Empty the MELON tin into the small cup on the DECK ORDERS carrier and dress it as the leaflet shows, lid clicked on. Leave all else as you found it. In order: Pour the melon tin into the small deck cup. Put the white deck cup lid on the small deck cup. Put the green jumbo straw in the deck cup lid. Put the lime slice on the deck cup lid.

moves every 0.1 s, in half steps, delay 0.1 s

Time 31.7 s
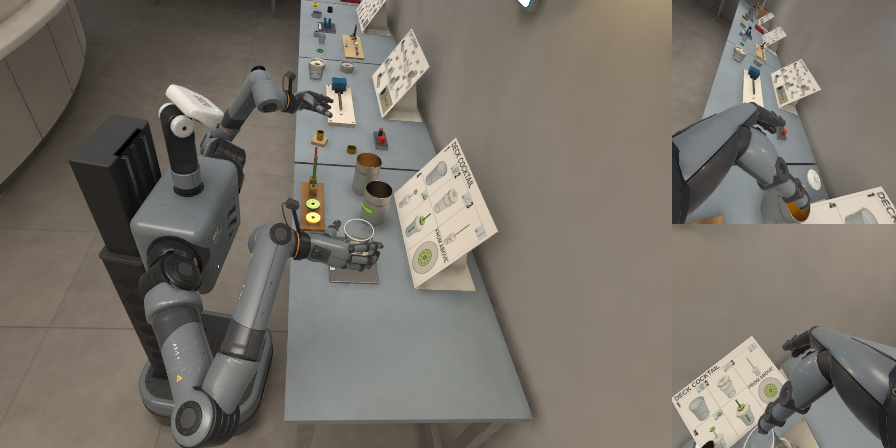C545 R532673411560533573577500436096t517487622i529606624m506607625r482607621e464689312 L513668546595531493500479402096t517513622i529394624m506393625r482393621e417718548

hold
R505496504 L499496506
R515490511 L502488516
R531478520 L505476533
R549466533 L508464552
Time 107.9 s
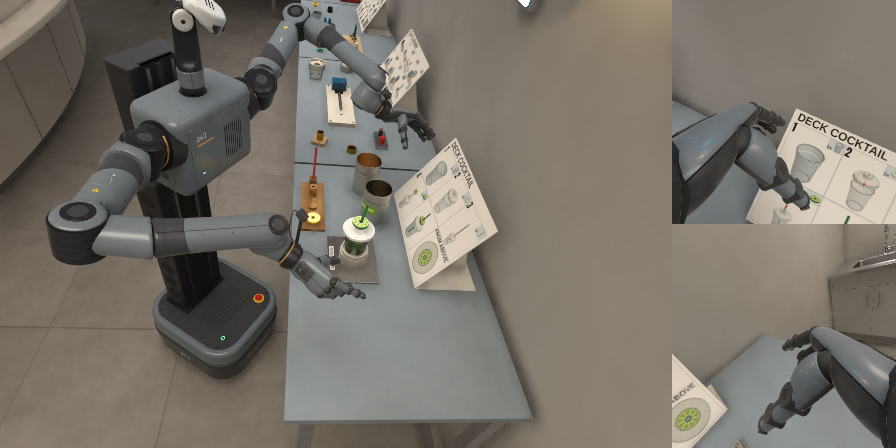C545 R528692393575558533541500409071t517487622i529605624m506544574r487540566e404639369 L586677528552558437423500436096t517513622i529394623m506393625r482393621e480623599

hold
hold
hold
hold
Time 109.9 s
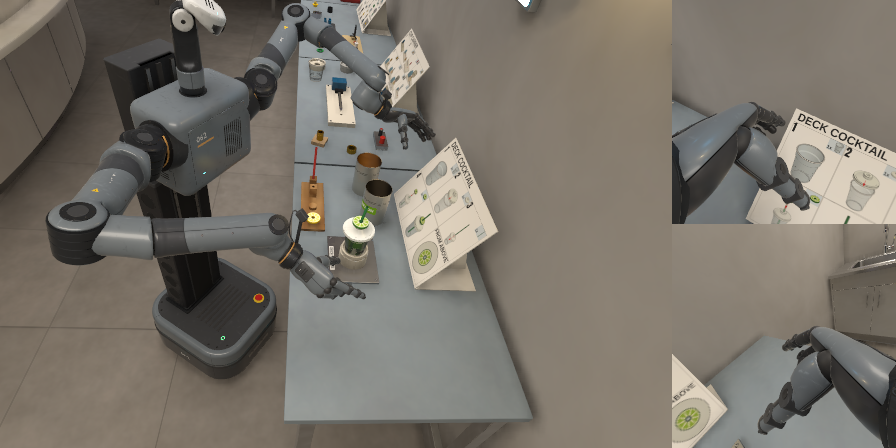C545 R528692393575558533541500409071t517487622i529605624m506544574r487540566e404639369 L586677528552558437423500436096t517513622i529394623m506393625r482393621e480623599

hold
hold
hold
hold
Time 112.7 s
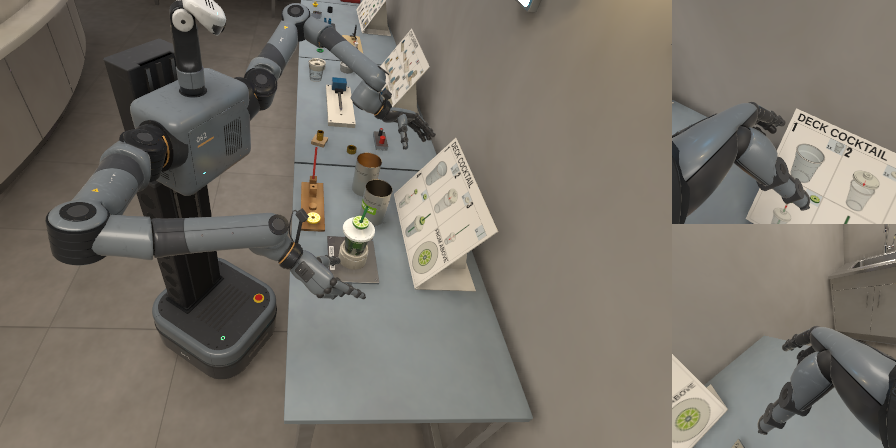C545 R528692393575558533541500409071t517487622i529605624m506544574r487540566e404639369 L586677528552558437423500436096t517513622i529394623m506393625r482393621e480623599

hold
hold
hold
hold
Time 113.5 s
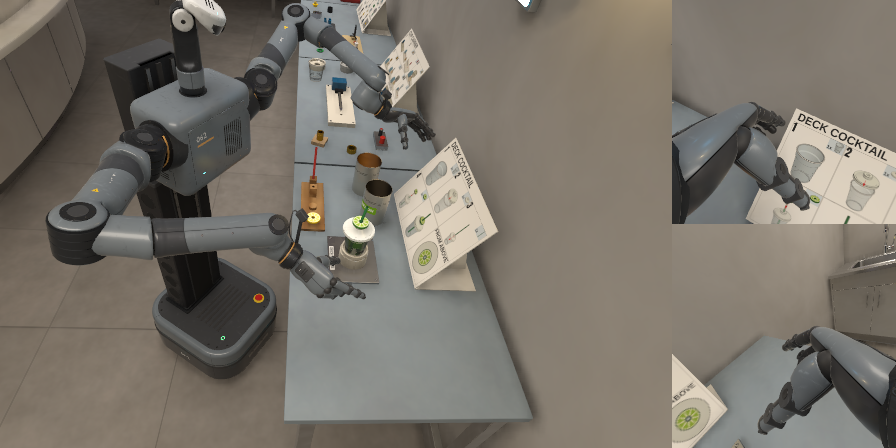C545 R528692393575558533541500409071t517487622i529605624m506544574r487540566e404639369 L586677528552558437423500436096t517513622i529394623m506393625r482393621e480623599

hold
hold
hold
hold
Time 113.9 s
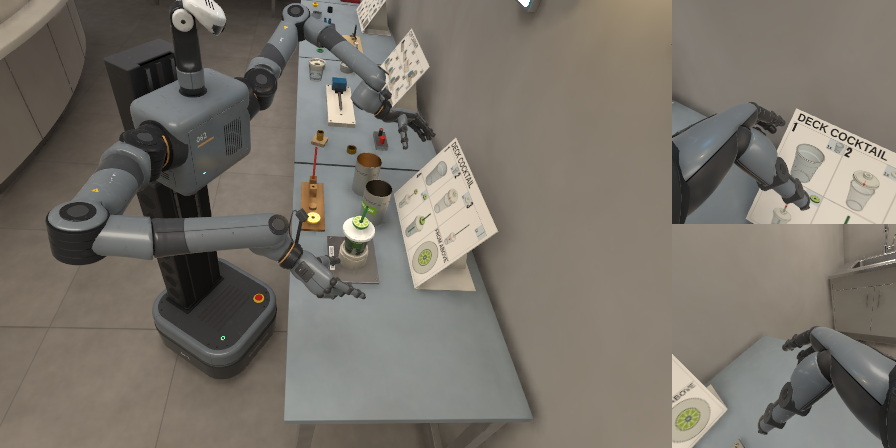C545 R528692393575558533541500409071t517487622i529605624m506544574r487540566e404639369 L586677528552558437423500436096t517513622i529394623m506393625r482393621e480623599

hold
hold
hold
hold
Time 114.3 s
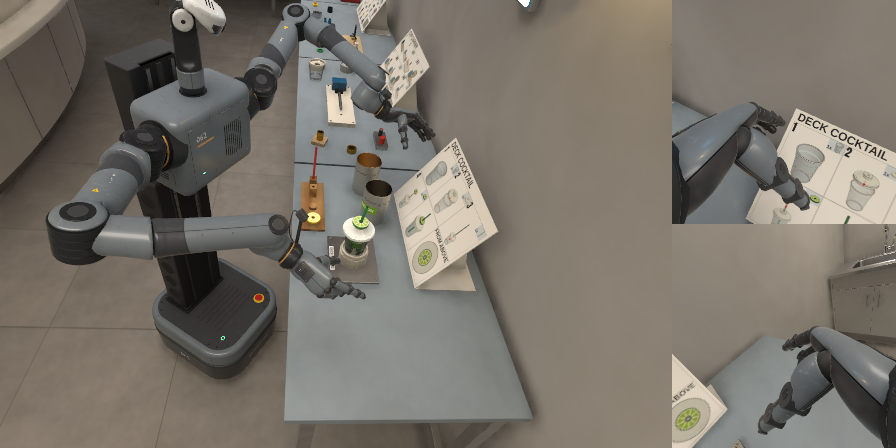C545 R528692393575558533541500409071t517487622i529605624m506544574r487540566e404639369 L586677528552558437423500436096t517513622i529394623m506393625r482393621e480623599

hold
hold
hold
hold
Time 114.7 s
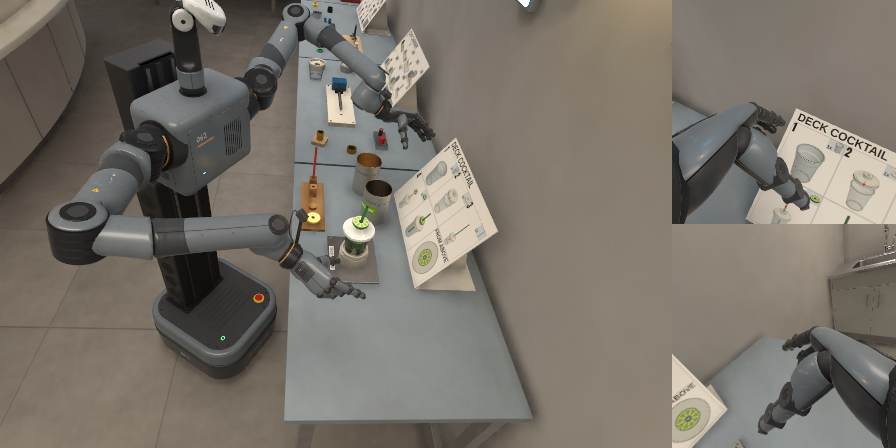C545 R528692393575558533541500409071t517487622i529605624m506544574r487540566e404639369 L586677528552558437423500436096t517513622i529394623m506393625r482393621e480623599

hold
hold
hold
hold
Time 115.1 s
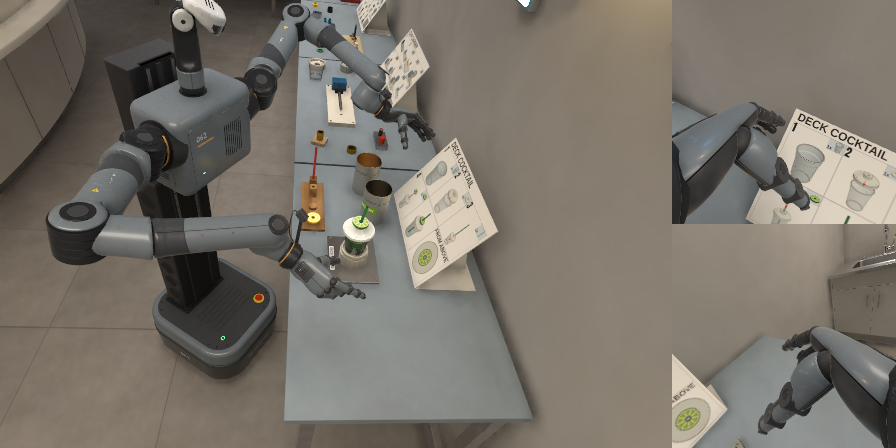C545 R528692393575558533541500409071t517487622i529605624m506544574r487540566e404639369 L586677528552558437423500436096t517513622i529394623m506393625r482393621e480623599

hold
hold
hold
hold
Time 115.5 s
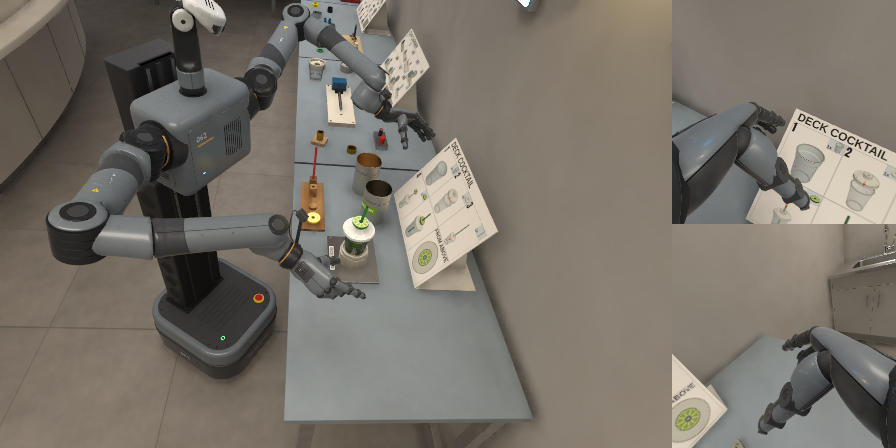C545 R528692393575558533541500409071t517487622i529605624m506544574r487540566e404639369 L586677528552558437423500436096t517513622i529394623m506393625r482393621e480623599

hold
hold
hold
hold
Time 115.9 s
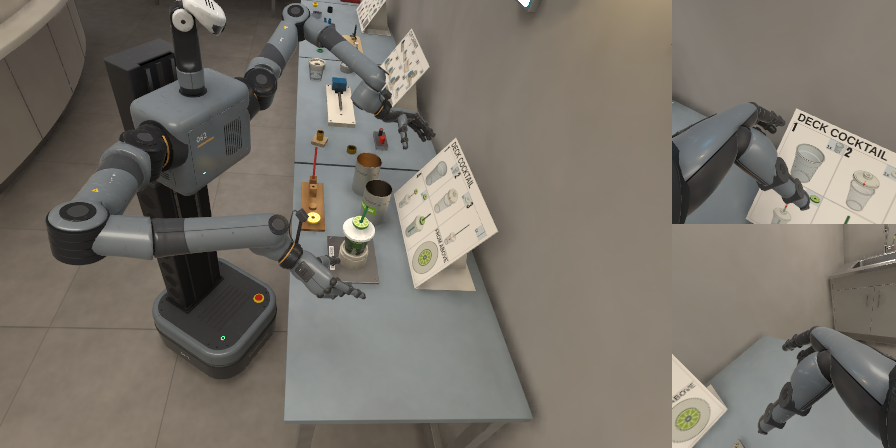C545 R528692393575558533541500409071t517487622i529605624m506544574r487540566e404639369 L586677528552558437423500436096t517513622i529394623m506393625r482393621e480623599

done
